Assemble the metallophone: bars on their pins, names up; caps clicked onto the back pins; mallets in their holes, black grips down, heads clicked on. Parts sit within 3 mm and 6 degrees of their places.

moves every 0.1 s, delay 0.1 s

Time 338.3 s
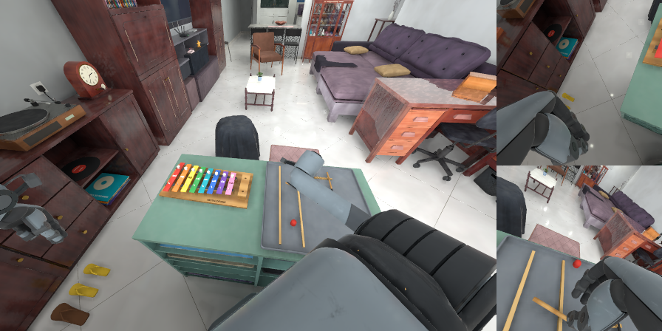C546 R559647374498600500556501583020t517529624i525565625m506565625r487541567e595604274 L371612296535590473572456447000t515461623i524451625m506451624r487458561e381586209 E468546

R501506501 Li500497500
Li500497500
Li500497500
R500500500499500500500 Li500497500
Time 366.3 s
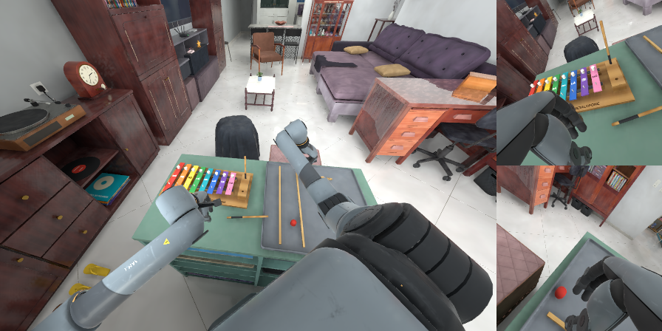C546 R572648405493600507599508485032t517522623i526571625m506571624r487540567e558604317 L467639326516598490519487403022t516472623i525434625m506435624r487460566e406606240 E468546

R511515508495506495500 L549513514506511500500
R504511503498502498500 L548513514506510500500
R501506500500500499500 L545513514505509500500
R500502500 L541515512505508500500e523500517
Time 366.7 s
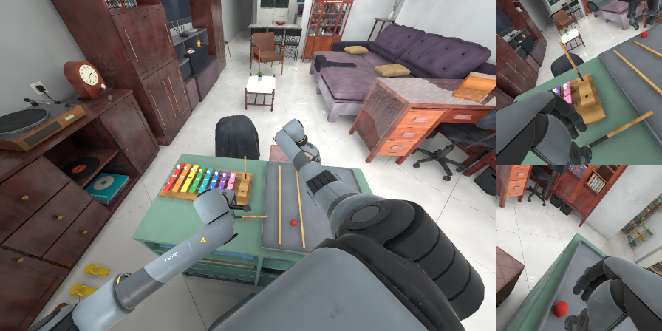C546 R577653407499600499597500476032t517522623i526571625m506571624r487540567e554599322 L486644332514599495505494400022t516472623i525434625m506435624r487460566e415607247 E468546

L530519509504506500500
L519521506503504500500
L508518503
L502513500
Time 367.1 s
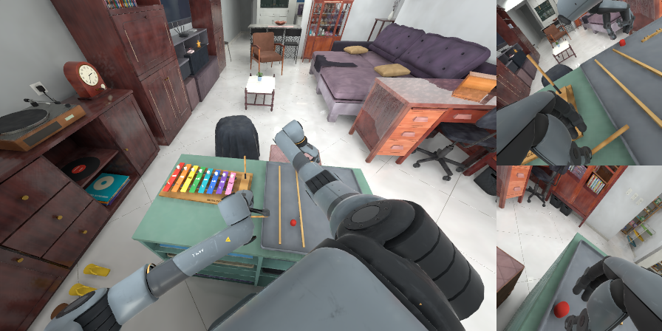C546 R577654407500600500597500477032t517522623i526571625m506571624r487540567e554599322 L500652336512599499495500400022t516472623i525434625m506435624r487460566e423608253 E468546

L500506499
hold
hold
hold
L502507499
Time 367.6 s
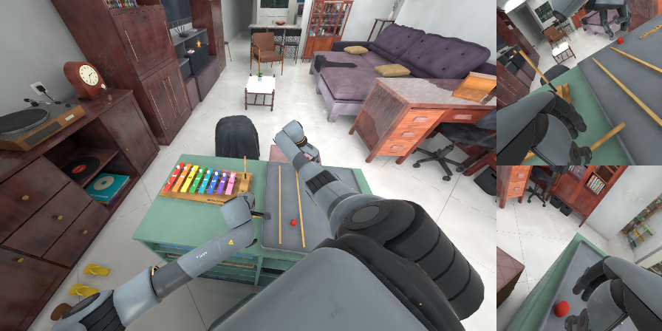C546 R577654407500600500597500477032t517522623i526571625m506571624r487540567e554599322 L500655336513599499495500400022t516472623i525434625m506435624r487460566e425609252 E468546

L503513498
L504515498500499500500
L503516499
L503514499
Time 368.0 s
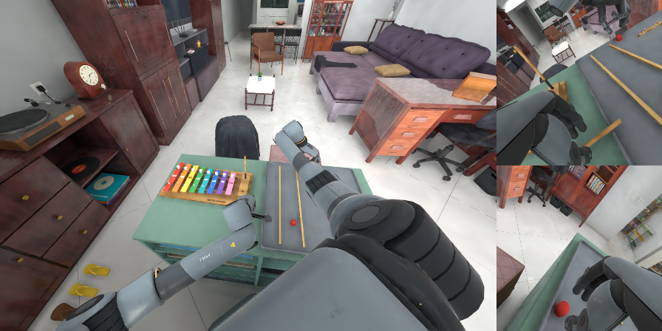C546 R577654407500600500597500477032t517522623i526571625m506571624r487540567e554599322 L501660336513599499496500400022t516472623i525434625m506435624r487460566e426610251 E468546

L501510500
L500505500
L500502500
hold
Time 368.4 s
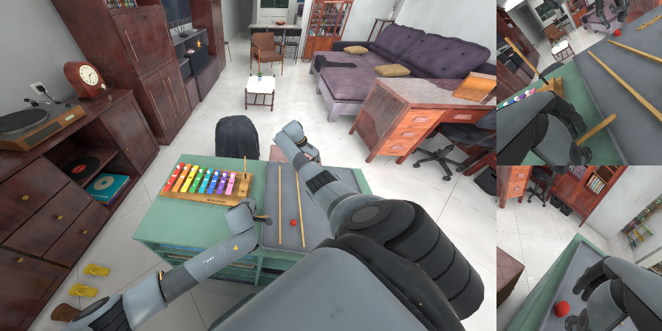C546 R577654407500600500597500477032t517522623i526571625m506571624r487540567e554599322 L502665336513599499496500400022t516472623i525434625m506435624r487460566e428611250 E468546

hold
Lt500499501i500504500m500503500
Lt500496501i499506500m500505500
Li499507499m500505500
Lt500494500i499507500m500505500
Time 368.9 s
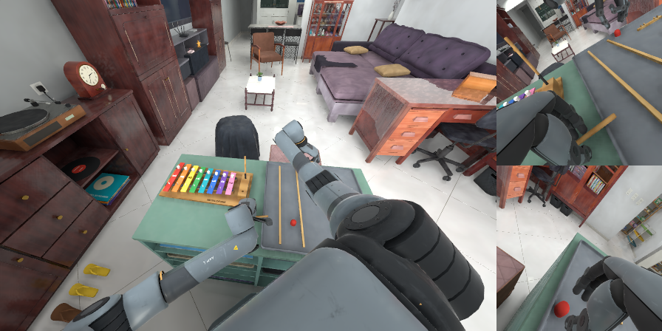C546 R577654407500600500597500477032t517522623i526571625m506571624r487540567e554599322 L502665336513599499496500400015t516470624i525439625m506438625r487460566e428611250 E468546

Lt500494500i499506500m500505500
Lt500494500i499506500m500505500
Lt500498500i500503500m500505500
Lt501497499i500503499m500501500
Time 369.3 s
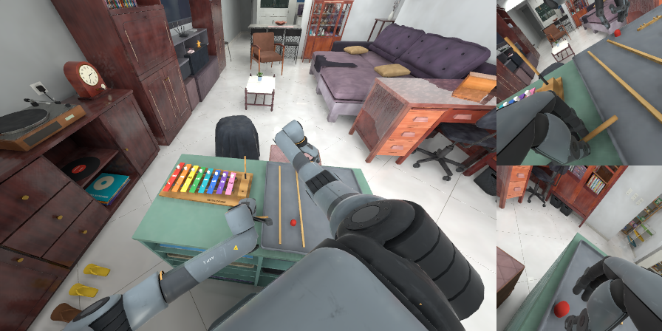C546 R577654407500600500597500477032t517522623i526571625m506571624r487540567e554599322 L502665336513599499496500400005t516466625i524444626m506444625r487460566e428611250 E468546

Lt501492498i500504498m500501499
Lt501488497i500506498m500503498r500500497
Lt501486495i499507497m500505497
Lt502487496r500500497
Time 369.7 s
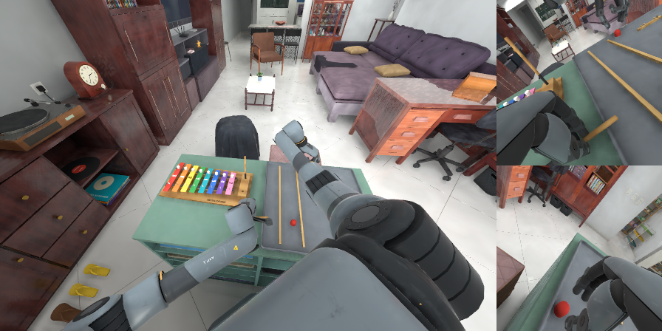C546 R577654407500600500597500477032t517522623i526571625m506571624r487540567e554599322 L502665336513599499496500400004t516464624i524445625m506444625r487460565e428611250 E468546

Lr500500497
Lr500500497
Lr500500497
hold
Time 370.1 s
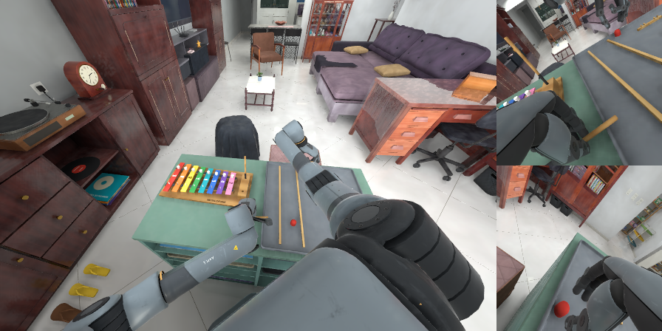C546 R577654407500600500597500477032t517522623i526571625m506571624r487540567e554599322 L502665336513599499496500400003t516464624i524445625m506444624r487460560e428611250 E468546

Lr500499497
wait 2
Lr500499499
hold
L500496499
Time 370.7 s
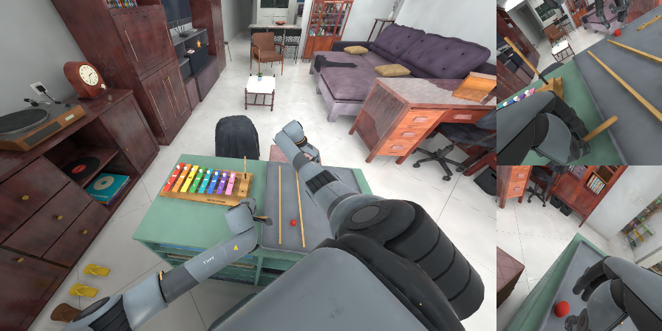C546 R577654407500600500597500477032t517522623i526571625m506571624r487540567e554599322 L502665336513599499496500400003t516464624i524445625m506444624r487458557e428611250 E468546

L500492499
L500489500
L500488500
L500488500e496495504
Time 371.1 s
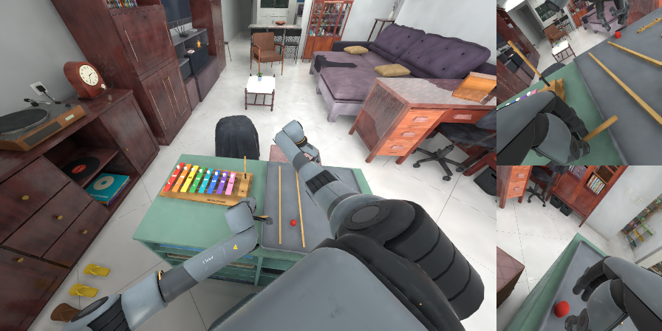C546 R577654407500600500597500477032t517522623i526571625m506571624r487540567e554599322 L502661336513599499496500400003t516464624i524445625m506444624r487458557e427610251 E468546

L500490500
L500494500
hold
hold
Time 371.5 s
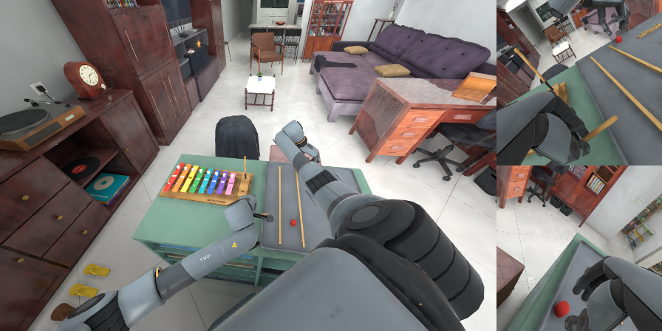C546 R577654407500600500597500477032t517522623i526571625m506571624r487540567e554599322 L502658336513599500496500400003t516464624i524445625m506444624r487458557e426609252 E468546

hold
L500505500
L500510500
L500512500
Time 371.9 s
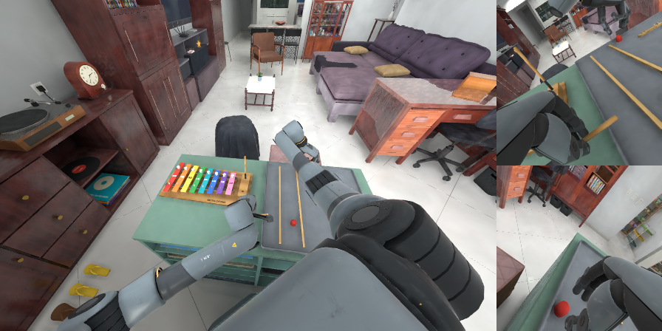C546 R577654407500600500597500477032t517522623i526571625m506571624r487540567e554599322 L502659336513599499496500400003t516464624i524445625m506444624r487458557e427610252 E468546

L500512500
L500510500
L500507500
hold
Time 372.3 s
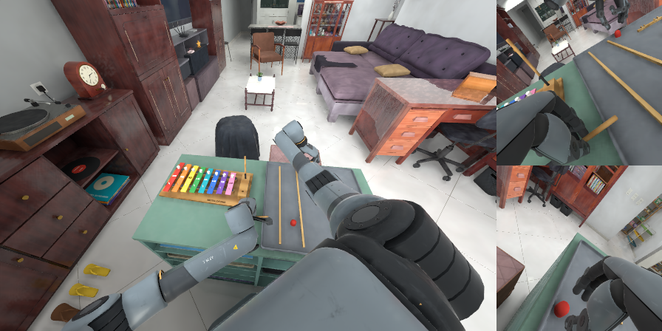C546 R577654407500600500597500477032t517522623i526571625m506571624r487540567e554599322 L502664336513599499496500400003t516464624i524445625m506444624r487458557e428611251 E468546

hold
hold
Lt501494498i500504499m500502499
Lt500499500i500501500m500501500
Lt500501500i500499500m500499500
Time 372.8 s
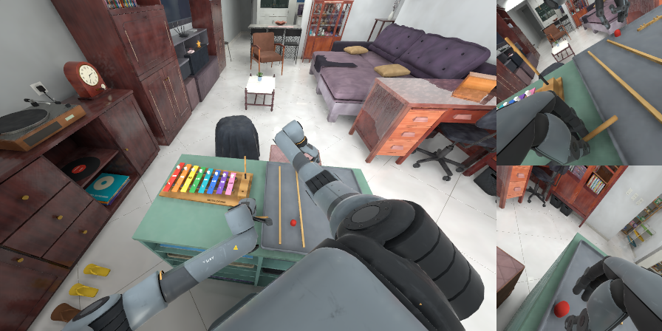C546 R577654407500600500597500477032t517522623i526571625m506571624r487540567e554599322 L502665336513599499496500400005t516465624i524444625m506444625r487458557e428611251 E468546

Lt500501500i500498500m500498500
Lt500502500i500498500m500497500
Lt500502500i500497500m500497500
Lt500506500i501492500m500494500r500501504
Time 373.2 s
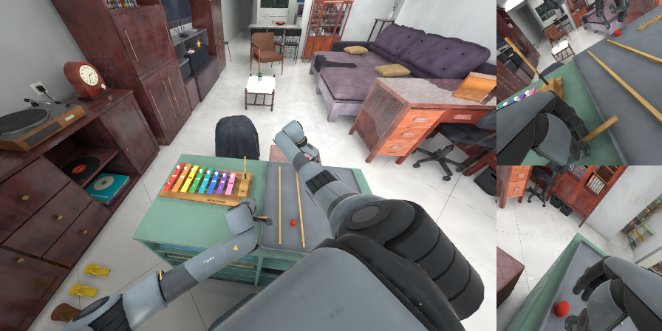C546 R577654407500600500597500477032t517522623i526571625m506571624r487540567e554599322 L502665336513599499496500400010t516468624i524442625m506441625r487458557e428611251 E468546

Lt501504500r500502506
Lt501502499i500496499m500496500r500502506
Lr500501505
Lr500500504
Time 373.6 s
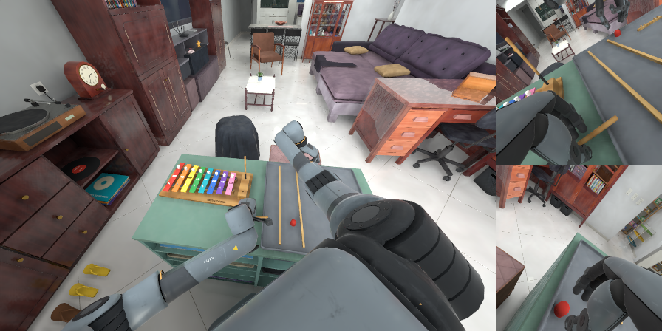C546 R577654407500600500597500477032t517522623i526571625m506571624r487540567e554599322 L502665336513599499496500400019t517471624i525436624m506436625r487460564e428611251 E468546

hold
hold
hold
L500502499
L500504499
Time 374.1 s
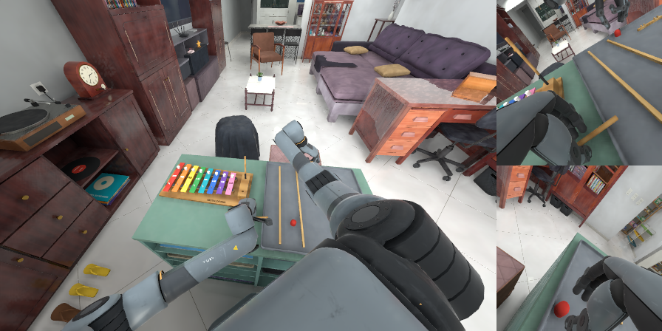C546 R577654407500600500597500477032t517522623i526571625m506571624r487540567e554599322 L502665336513599499496500400019t517471623i525436624m506435625r487460566e428611251 E468546

L500505499
L500505500
L500505500
L500504500
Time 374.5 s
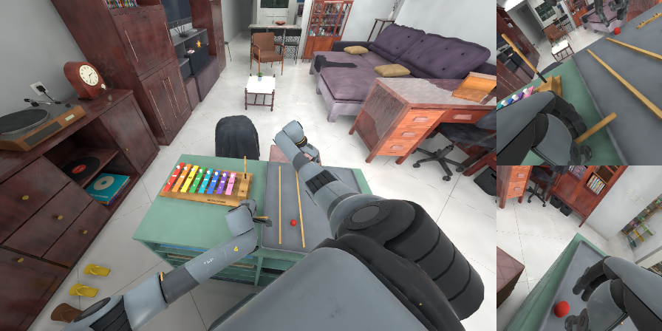C546 R577654407500600500597500477032t517522623i526571625m506571624r487540567e554599323 L502667336513599500496500400018t517471623i525436624m506436624r487460566e428611250 E468546

L500504499
hold
hold
L500498498t500496500i500503500m500503501
L500494497
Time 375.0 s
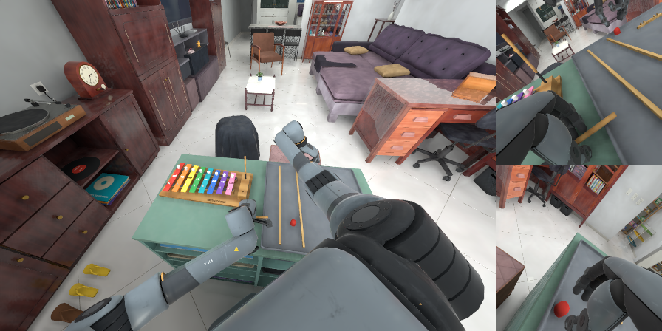C546 R577654407500600500597500477032t517522623i526571625m506571624r487540567e554599323 L502667336513599500496500400017t517470623i525436624m506436624r487460566e428611250 E468546

L499494499t500496500i500503500m500504500
Lt500496500i500504500m500505500
L500499500m500505500
Lt500497500i500504500m500505500
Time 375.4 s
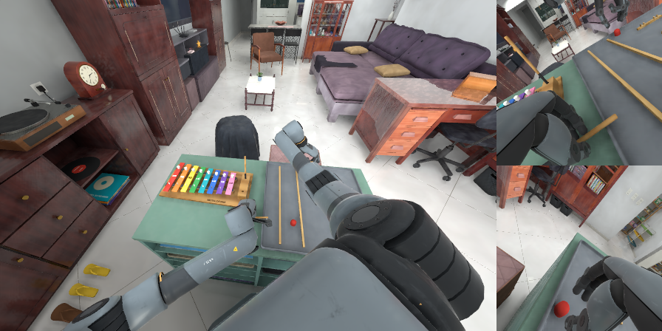C546 R577654407500600500597500477032t517522623i526571625m506571624r487540567e554599323 L502665335513599499496500400007t517465623i525441624m506442625r487460566e428611250 E468546

Lt500501500i500504500m500501500
Li500504500m500499500
Lt500496499i500500499m500502499
Lt501491498i500501499m500504498r500500498
